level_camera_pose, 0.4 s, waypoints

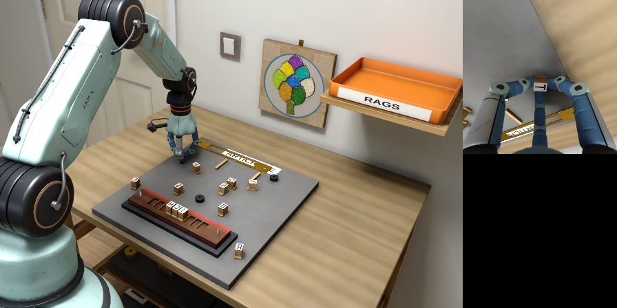R -126 693 1095, 0 100 0, 9 0 100, 14, tips 0 -18 146, 14 11 146, -8 5 143. Base. Camera 739, 2 53 85, 100 -4 0
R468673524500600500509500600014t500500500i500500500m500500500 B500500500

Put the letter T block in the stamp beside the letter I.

R469667523500600500509500600000t500506498i495491496m502499499
